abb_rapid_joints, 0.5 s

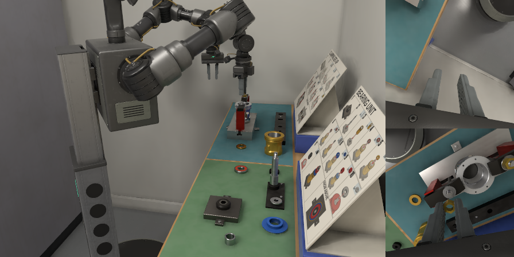R joints 117 -2 -116 78 -69 32 -138, 560 -24 199, 0 0 -100, 79 61 0, 16. L joints 123 29 -126 92 -70 28 -143, 566 281 202, 0 0 -100, -92 38 0, 26. Torso joints 740. Base. Camera -177 -1248 608, 35 86 -37, 92 -39 -4
T_ROB_R: MoveAbsJ [117.4,-2.1,-115.9,78.1,-69.4,31.9,-137.8], vmax, fine, tool0;
T_ROB_R: g_MoveTo 15.8;
T_ROB_L: MoveAbsJ [122.6,28.5,-125.7,92.3,-70.2,27.7,-142.9], vmax, fine, tool0;
T_ROB_L: g_MoveTo 25.8;
Set_torso [739.6];
Set_base [0.0,0.0,0.0];

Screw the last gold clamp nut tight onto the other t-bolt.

T_ROB_R: MoveAbsJ [115.6,-2.0,-115.9,78.5,-68.4,30.5,-137.1], vmax, fine, tool0;
T_ROB_R: g_MoveTo 0.0;
T_ROB_L: MoveAbsJ [122.6,28.5,-125.8,92.2,-70.2,27.8,-143.0], vmax, fine, tool0;
